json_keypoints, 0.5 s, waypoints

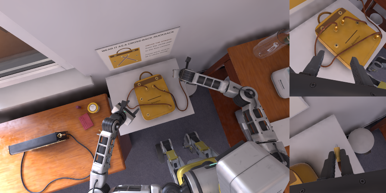R 606 -60 95, 39 -9 -92, -25 -97 -1, 13. L 458 288 213, 35 -51 -79, -83 -56 0, 60. Base. Camera 362 244 1065, 15 -4 -99, -28 -96 0
{"right": {"points": [559.4, -49.3, 205.1, 610.6, -44.6, 95.4, 602.3, -76.2, 95.1]}, "left": {"points": [416.9, 349.0, 307.9, 425.3, 265.7, 213.1, 491.4, 310.3, 213.3]}, "base": [0.0, 0.0, 0.000]}

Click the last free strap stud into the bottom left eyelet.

{"right": {"points": [546.0, -17.4, 253.5, 569.2, -18.9, 135.3, 558.7, -35.9, 135.2]}, "left": {"points": [432.9, 377.3, 321.0, 438.6, 297.2, 223.3, 504.6, 341.8, 223.2]}, "base": [-0.3, 0.0, 0.000]}
